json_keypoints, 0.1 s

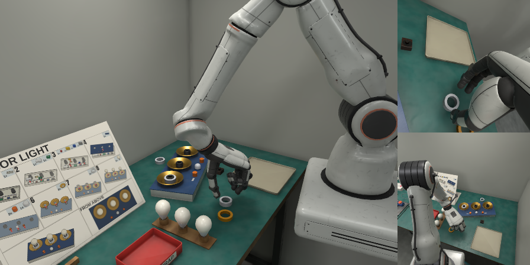R 417 -15 57, 0 -1 -100, -65 -76 0, 50, tips 21 31 177, 34 102 178, 9 102 178, -14 57 93, -30 55 84. Base. Camera 151 775 594, 39 -84 -37, -91 -41 -1
{"arm": {"points": [416.6, -14.0, 177.4, 439.6, 11.6, 57.3, 394.1, -41.4, 57.5], "thumb": [21.2, 30.7, 177.0], "index": [33.6, 102.0, 178.3], "middle": [8.9, 101.7, 177.8], "ring": [-14.0, 56.8, 93.5], "little": [-30.5, 55.2, 84.3]}, "base": [0.0, 0.0, 0.000]}

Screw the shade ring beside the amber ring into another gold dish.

{"arm": {"points": [421.7, -19.0, 162.8, 444.7, 6.5, 42.6, 399.4, -46.3, 42.9], "thumb": [21.1, 30.9, 177.0], "index": [33.6, 101.9, 178.4], "middle": [8.9, 101.8, 178.4], "ring": [-14.1, 56.8, 93.3], "little": [-29.8, 55.4, 83.8]}, "base": [-0.1, 0.0, 0.000]}
